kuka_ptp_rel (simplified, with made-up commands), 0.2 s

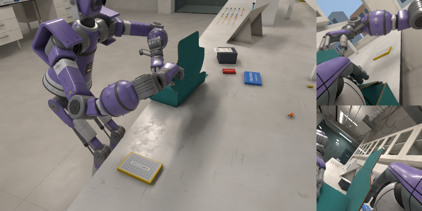R joints 74 33 -13 81 109 -77 -55, 575 -136 1071, 16 67 -72, 18 70 69, 13, tips 15 33 124, 22 61 125, 4 61 125, -12 61 122. L joints 100 50 -82 125 63 -33 17, 448 -21 977, 17 -36 -92, -38 83 -40, 96, tips 15 12 123, 21 -106 124, 4 -107 125, -13 -107 122. Torso joints 412. Base. Camera 807 -912 1479, -31 78 -55, 94 35 -2

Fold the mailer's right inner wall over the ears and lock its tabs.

R: GRIP(12.8)
